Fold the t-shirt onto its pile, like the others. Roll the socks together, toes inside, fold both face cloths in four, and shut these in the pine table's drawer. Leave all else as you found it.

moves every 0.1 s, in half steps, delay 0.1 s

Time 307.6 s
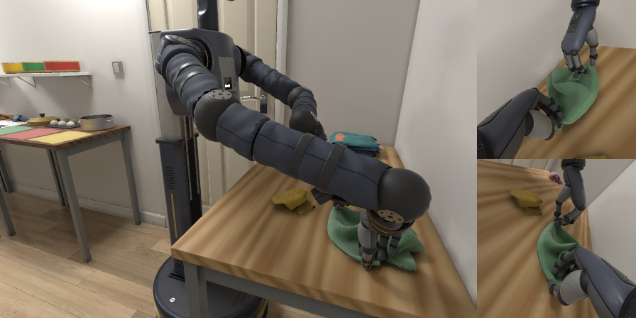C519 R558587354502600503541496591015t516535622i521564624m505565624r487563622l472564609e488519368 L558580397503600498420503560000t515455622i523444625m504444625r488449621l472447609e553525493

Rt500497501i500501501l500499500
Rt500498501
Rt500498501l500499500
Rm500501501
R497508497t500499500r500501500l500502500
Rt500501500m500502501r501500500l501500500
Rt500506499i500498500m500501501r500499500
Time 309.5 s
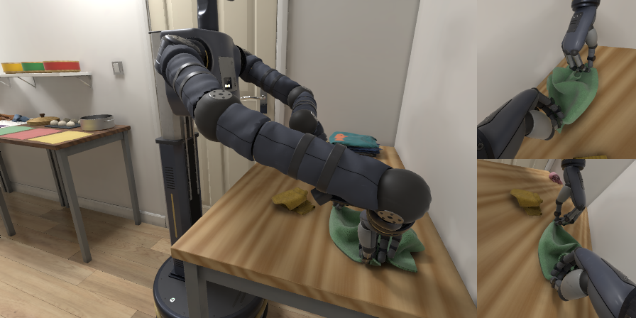C519 R558587354502600504541496591000t516545621i520560625m504559623r487557622l473559609e488519368 L558580397503600498420503560000t515455622i523444625m504444625r488449621l472447609e553525493

R497508497r500498500l500498500
Rt503522489i499482493
hold
R496510498i498482493l500499500
Rt502523488i498481493m500493498r500499500
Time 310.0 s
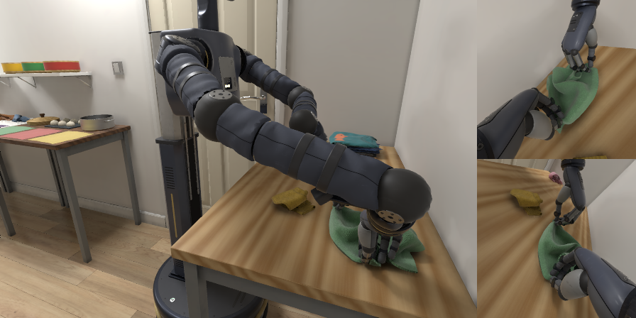C519 R558587354502600503541496591000t517545621i521560625m504558624r487555622l473557609e488519368 L558580397503600498420503560000t515455622i523444625m504444625r488449621l472447609e553525493

hold
R497510497l500499500
Ri500480492m500493497r500498500
hold
hold
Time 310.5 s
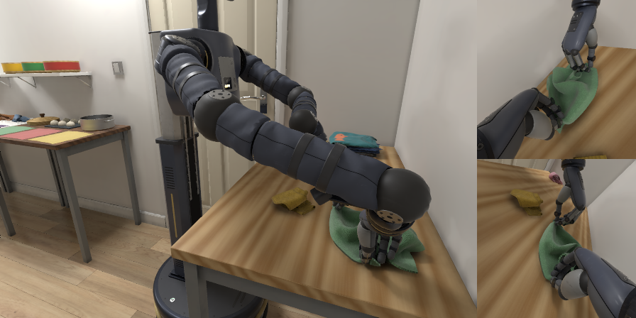C519 R557587354502600504540496591000t516545622i520559626m504558624r487554622l472556609e488519368 L558580397503600498420503560000t515455622i523444625m504444625r488449621l472447609e553525493

Rt502524487m501493498
hold
R496506498l500499500 L500500500
R493498498498502501500 L500498500
R493490498498506501500 L500496500
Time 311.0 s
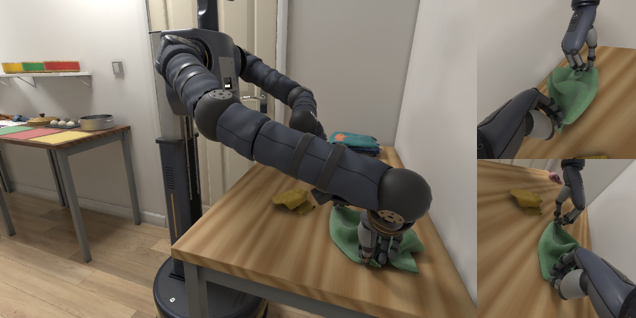C519 R558587353502600503541496591000t518545622i522559626m504557624r487553622l472555609e488518368 L558580397503600498420503560000t515455622i523444625m504444625r488449621l472447609e553525493

R493482498501506502500m500493497 L500496500
R497478500500506500500 L501496502
R497478500500506500500t502525487 L503496503
R496476501500508500500r500499500 L501490504499502498500
